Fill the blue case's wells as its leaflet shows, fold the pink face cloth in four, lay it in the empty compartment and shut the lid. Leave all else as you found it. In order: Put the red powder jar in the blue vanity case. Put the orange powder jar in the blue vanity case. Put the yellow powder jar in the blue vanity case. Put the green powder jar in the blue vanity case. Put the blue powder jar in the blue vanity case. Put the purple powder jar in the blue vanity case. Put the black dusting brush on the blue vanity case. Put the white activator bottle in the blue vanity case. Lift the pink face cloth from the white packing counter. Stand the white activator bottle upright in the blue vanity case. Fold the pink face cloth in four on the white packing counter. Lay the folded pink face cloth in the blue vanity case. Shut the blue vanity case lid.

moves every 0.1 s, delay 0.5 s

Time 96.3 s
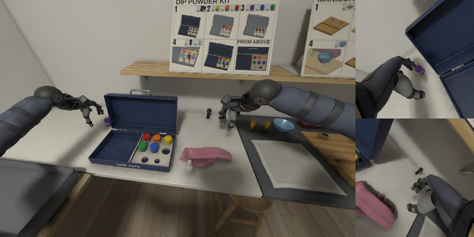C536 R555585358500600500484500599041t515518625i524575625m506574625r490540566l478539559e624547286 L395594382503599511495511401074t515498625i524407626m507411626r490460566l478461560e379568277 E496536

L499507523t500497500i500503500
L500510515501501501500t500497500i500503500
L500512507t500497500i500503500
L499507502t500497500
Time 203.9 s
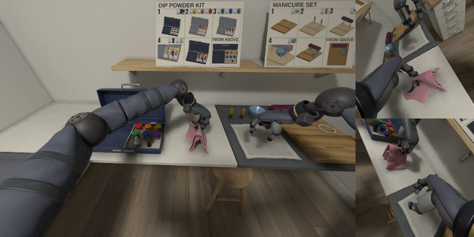C536 R582585338500600500446500584030t515524624i524569626m507569626r490540566l479539559e638556254 L525591359499600500402500482004t514467625i521449626m505448627r487453622l472451609e438551311 E496536

L500500500
hold
hold
hold
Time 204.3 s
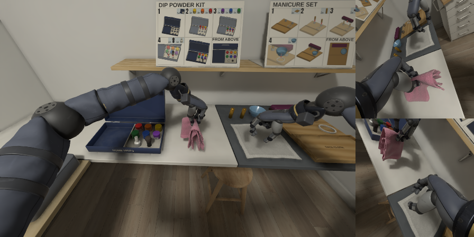C536 R582585338500600500446500584030t515524624i524569626m507569626r490540566l479539559e638556254 L520581355500600500405500470004t513467625i521450626m505448627r487453622l472451609e430545310 E496536

hold
hold
hold
hold
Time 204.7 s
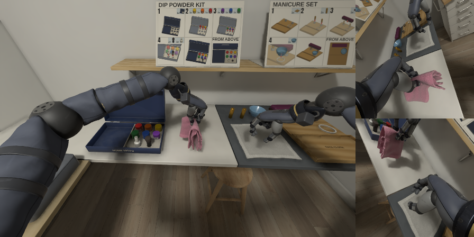C536 R582585338500600500446500584030t515524624i524569626m507569626r490540566l479539559e638556254 L520581355500600500405500470004t513467625i521450626m505448627r487453622l472451609e429545309 E496536

hold
hold
hold
hold
